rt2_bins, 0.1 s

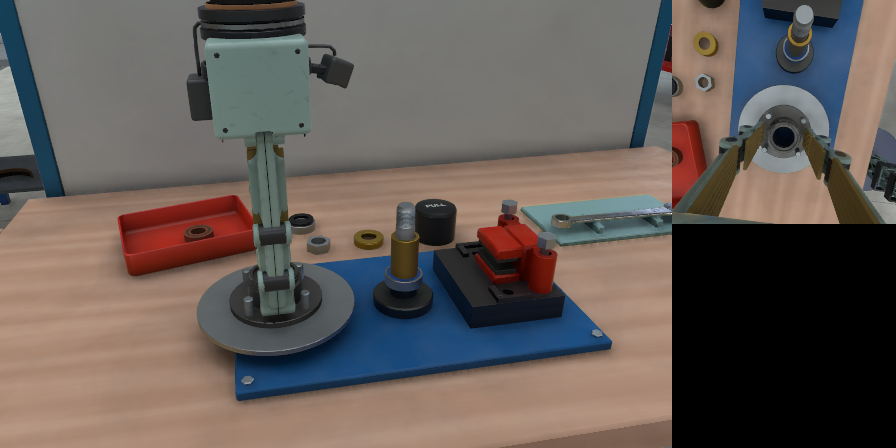R 651 -315 71, 0 0 -100, -100 0 0, 69. Camera 144 -305 372, 89 -14 -44, -16 -99 -3

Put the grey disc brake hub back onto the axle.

0 128 128 129 128 128 127 213
